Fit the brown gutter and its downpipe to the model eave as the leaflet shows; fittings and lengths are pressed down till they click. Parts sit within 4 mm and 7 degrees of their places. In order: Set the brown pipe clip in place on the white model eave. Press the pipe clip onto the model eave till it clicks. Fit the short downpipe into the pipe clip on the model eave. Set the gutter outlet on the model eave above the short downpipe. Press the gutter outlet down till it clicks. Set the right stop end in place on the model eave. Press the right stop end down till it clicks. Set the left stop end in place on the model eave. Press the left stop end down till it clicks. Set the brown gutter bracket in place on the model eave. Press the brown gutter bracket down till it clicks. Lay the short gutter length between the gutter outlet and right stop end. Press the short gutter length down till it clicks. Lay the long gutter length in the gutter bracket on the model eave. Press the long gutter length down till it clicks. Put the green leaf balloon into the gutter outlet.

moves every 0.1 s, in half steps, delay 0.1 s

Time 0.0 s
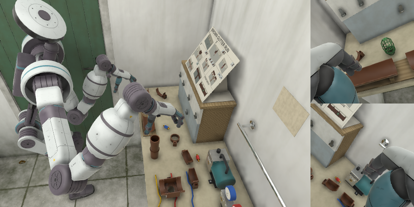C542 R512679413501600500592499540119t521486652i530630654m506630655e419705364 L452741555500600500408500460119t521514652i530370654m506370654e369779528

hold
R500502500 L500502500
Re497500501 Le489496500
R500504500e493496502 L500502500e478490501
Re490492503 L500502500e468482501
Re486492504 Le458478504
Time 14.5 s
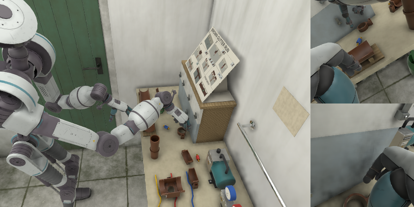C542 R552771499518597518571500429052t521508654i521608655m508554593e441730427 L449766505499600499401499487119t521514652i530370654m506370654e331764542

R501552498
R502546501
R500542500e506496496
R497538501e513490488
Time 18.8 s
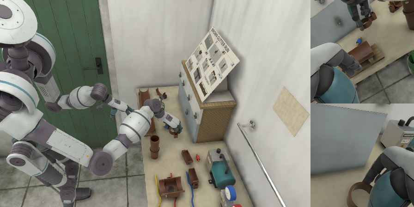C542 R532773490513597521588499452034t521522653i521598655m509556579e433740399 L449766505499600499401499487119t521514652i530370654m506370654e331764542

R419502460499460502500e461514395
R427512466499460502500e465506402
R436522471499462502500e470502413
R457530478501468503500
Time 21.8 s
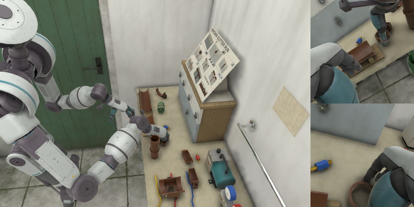C542 R513785482503597524599500487057t521505653i521612654m509554588e422743375 L449766505499600499401499487119t521514652i530370654m506370654e331764542

Rt500504500i500495500
Rt500505501i500497500
hold
hold
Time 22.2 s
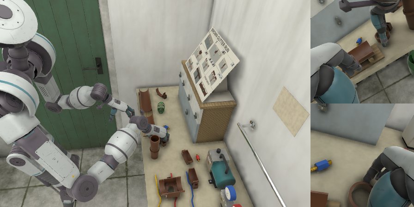C542 R513785482503597524599500487055t521506653i521609654m509555592e422743375 L449766505500600499401499487119t521514652i530370654m506370654e331764542

R500492500t500501500
R500476500
R500458500e514488496
R500446500e520484497
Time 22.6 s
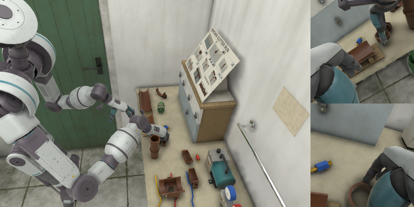C542 R513782482503597524599500487053t521508653i521608654m509555593e423742375 L449766505499600499401499487119t521514652i530370654m506370654e331764542

R501446498e520484499
R500456500e515490501
R502470501e510492501
R500486500
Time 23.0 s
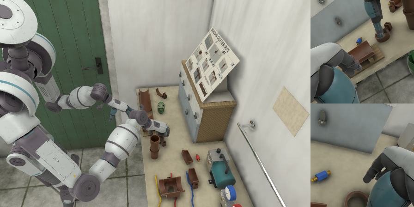C542 R513772482504597524599500487053t521508653i521608655m509555593e426740374 L449766505500600499401499487119t521514652i530370654m506370654e331764542

hold
hold
hold
R504498499491494501500t500501500i500498500 L507492517
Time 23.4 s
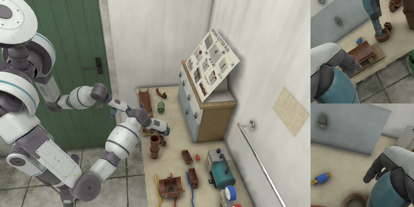C542 R513771482503597524599500487053t521508653i521608654m509555593e426740374 L449766505499600499401499487119t521514652i530370654m506370654e331764542

R508498496485486501500t500505500i500494500 L514482539
R510496495478478501500t500508500i500491500 L523468566
R508500494476474502500t500510500i500490500 L528462582
R510496495474472501500t500511500i500490500 L530458589
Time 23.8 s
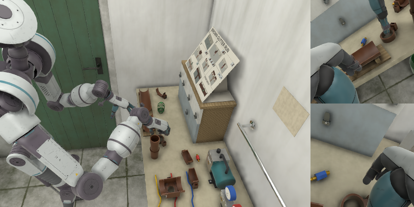C542 R514771481501599515600499495046t521512653i521602655m509555593e430737374 L452763512500600500401499487119t521514652i530370654m506370654e333763546

R511496493473474499500t500510500i501490500 L529460587
R509496493473474497500t500509500i500495500 L522468569
R506498494473472497500t500502500i500495500 L517476548
R506498494474472495500t500503500e529468496 L508488524
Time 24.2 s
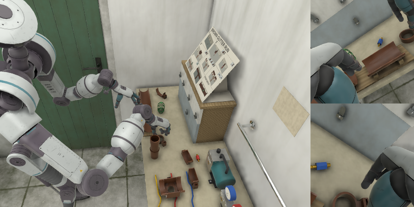C542 R516770479501600497599500514028t521525653i522591655m509555593e436731375 L457755528499600499401499487119t521514652i530370654m506370654e340760556

R506498494475474493500i500496500
R507496492476474491500t501510498i501490498m500500497
R506498494476472491500t500501500i500499500m500500501
R505498493476472491500i500503500m500500501
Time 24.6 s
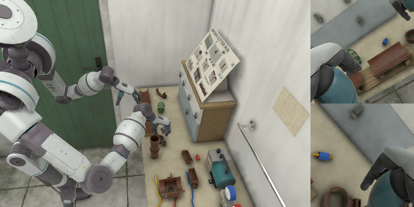C542 R518770476509597477594499534017t522531653i523583654m509555591e442724374 L458753532499600499401499487119t521514652i530370654m506370654e341759558

R505498493478472490500
R505498493479474488500
R505500491479474488500
R505498493481478489500
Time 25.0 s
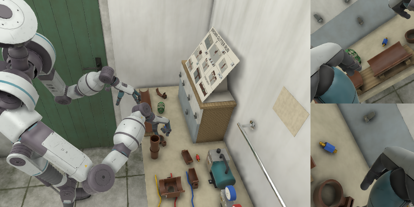C542 R519769474520592466587500550023t521528653i523588654m509555593e444721372 L458753532499600499401499487119t521514652i530370654m506370654e341759558

R502500494486482491500
R501500498493490495500
hold
R502500501500500500500
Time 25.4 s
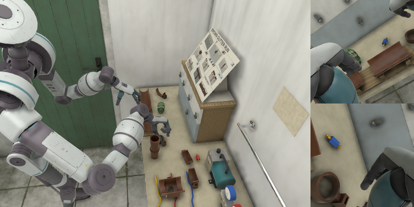C542 R520769473530587460580500560023t521528653i523588654m509555593e445719370 L458753531499600499401499487119t521514652i530370654m506370654e341759558

R500500500
hold
R500510500e501498498
R498530499e497506501
R498546499501502498500e490514503
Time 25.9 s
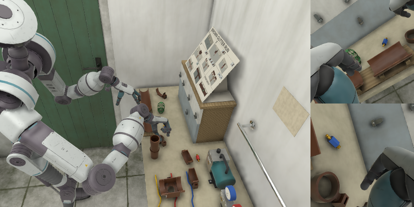C542 R520770473530587460580500560023t521528653i523588654m509555593e445719371 L458753531500600500401499487119t521514652i530370654m506370654e341759558

R498552499
R500544500
R500544500
R500532500
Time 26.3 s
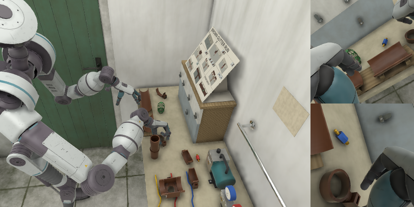C542 R520779473530586460580499560023t521528653i523588654m509555593e443722371 L458753531500600500401499487119t521514652i530370654m506370654e341759558

R500516500
L500500500
hold
Rt500505500i500499501
